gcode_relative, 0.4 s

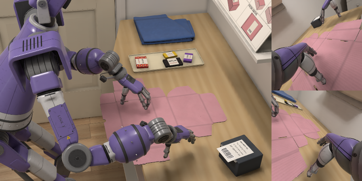R 525 -257 805, 8 11 -99, 85 51 13, 96, tips 15 -12 123, 21 105 124, 4 106 125, -12 107 122. L 415 42 788, 5 -3 -100, -87 49 -6, 94, tips 15 8 124, 21 -101 126, 4 -101 125, -12 -102 122. Base. Camera 143 -1427 2023, 15 78 -61, 98 -18 0

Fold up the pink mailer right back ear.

T1 G91 G1 X40.4 Y-18.1 Z4.9 A3.6 B-6.8 C11.5 S96.0
T2 G91 G1 X-11.8 Y-68.6 Z-7.0 A-1.6 B-3.6 C-8.1 S93.2
